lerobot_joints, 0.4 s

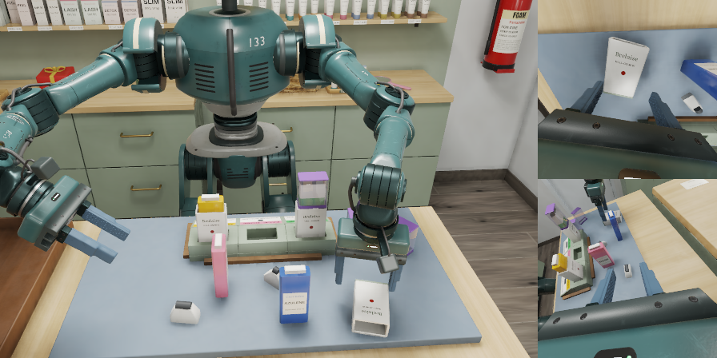R joints 80 38 -69 55 -54 75 -70, 625 -182 197, 13 81 -58, 99 -17 0, 43. L joints 81 20 -76 44 -103 97 8, 609 227 78, -10 3 -100, -25 -97 0, 80. Torso joints 386. Base. Camera 1173 24 640, -85 5 -52, 6 100 0
{"right_j1.pos": 80.1, "right_j2.pos": 38.0, "right_j3.pos": -69.2, "right_j4.pos": 54.8, "right_j5.pos": -54.3, "right_j6.pos": 75.3, "right_j7.pos": -69.5, "right_grip.pos": 39, "left_j1.pos": 81.3, "left_j2.pos": 20.5, "left_j3.pos": -75.8, "left_j4.pos": 44.3, "left_j5.pos": -102.9, "left_j6.pos": 97.4, "left_j7.pos": 8.0, "left_grip.pos": 73, "t1.pos": 385.9, "forward.pos": 0.0, "left.pos": 0.0, "turn_left.pos": 0.0}

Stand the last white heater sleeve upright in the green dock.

{"right_j1.pos": 80.1, "right_j2.pos": 38.0, "right_j3.pos": -69.1, "right_j4.pos": 54.8, "right_j5.pos": -54.3, "right_j6.pos": 75.3, "right_j7.pos": -69.5, "right_grip.pos": 39, "left_j1.pos": 81.3, "left_j2.pos": 20.5, "left_j3.pos": -75.8, "left_j4.pos": 44.3, "left_j5.pos": -102.9, "left_j6.pos": 97.5, "left_j7.pos": 8.0, "left_grip.pos": 73, "t1.pos": 385.9, "forward.pos": 15.5, "left.pos": 0.7, "turn_left.pos": -0.1}
